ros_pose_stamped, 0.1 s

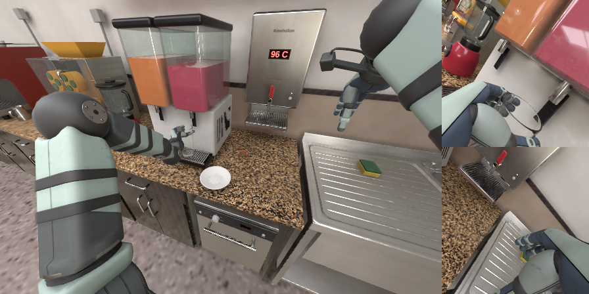R 557 -31 396, 0 0 -100, 100 0 0, 81, tips 13 -10 103, 18 89 104, 3 90 105, -11 90 102. L 576 496 211, 99 -7 -9, -6 -100 2, 51, tips 11 -7 104, 17 -71 105, 4 -71 105, -10 -72 102. Camera 131 48 543, 70 42 -58, 51 -86 0
right_pose: {position: {x: 0.5571, y: -0.0310, z: 0.3957}, orientation: {x: -0.707, y: -0.707, z: 0.002, w: 0.000}}
right_gripper: {position: 0.0806}
right_thumb: {thumb_x: 0.0125, thumb_y: -0.0103, thumb_z: 0.1033}
right_index: {index_x: 0.0178, index_y: 0.0890, index_z: 0.1043}
right_middle: {middle_x: 0.0033, middle_y: 0.0896, middle_z: 0.1053}
right_ring: {ring_x: -0.0106, ring_y: 0.0899, ring_z: 0.1022}
left_pose: {position: {x: 0.5764, y: 0.4958, z: 0.2114}, orientation: {x: 0.737, y: -0.017, z: 0.675, w: 0.030}}
left_gripper: {position: 0.0508}
left_thumb: {thumb_x: 0.0113, thumb_y: -0.0074, thumb_z: 0.1043}
left_index: {index_x: 0.0173, index_y: -0.0706, index_z: 0.1052}
left_middle: {middle_x: 0.0037, middle_y: -0.0710, middle_z: 0.1053}
left_ring: {ring_x: -0.0104, ring_y: -0.0721, ring_z: 0.1023}

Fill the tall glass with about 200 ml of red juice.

right_pose: {position: {x: 0.5566, y: -0.0308, z: 0.3958}, orientation: {x: -0.707, y: -0.707, z: 0.001, w: 0.000}}
left_pose: {position: {x: 0.5761, y: 0.4952, z: 0.2122}, orientation: {x: 0.737, y: -0.017, z: 0.674, w: 0.030}}
left_gripper: {position: 0.0359}
left_thumb: {thumb_x: 0.0145, thumb_y: -0.0482, thumb_z: 0.0930}
left_index: {index_x: 0.0167, index_y: -0.0452, index_z: 0.1005}
left_middle: {middle_x: 0.0033, middle_y: -0.0559, middle_z: 0.1021}
left_ring: {ring_x: -0.0103, ring_y: -0.0644, ring_z: 0.1015}
